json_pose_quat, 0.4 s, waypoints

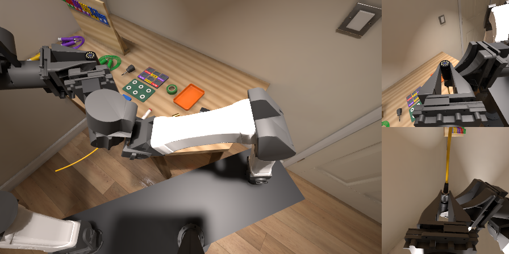R 382 81 405, 99 -2 17, 0 99 11, 17. L 377 79 459, -1 -97 -25, -99 5 -16, 22. Camera 16 -23 689, 46 -17 -87, -35 -94 0
{"right": {"position": [0.382, 0.081, 0.405], "rotation": [0.763, 0.041, 0.644, 0.036], "gripper": 0.017}, "left": {"position": [0.377, 0.079, 0.459], "rotation": [0.397, 0.509, -0.607, 0.464], "gripper": 0.022}}

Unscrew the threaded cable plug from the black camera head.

{"right": {"position": [0.382, 0.081, 0.406], "rotation": [0.763, 0.041, 0.645, 0.036], "gripper": 0.012}, "left": {"position": [0.377, 0.080, 0.458], "rotation": [0.399, 0.509, -0.605, 0.465], "gripper": 0.012}}
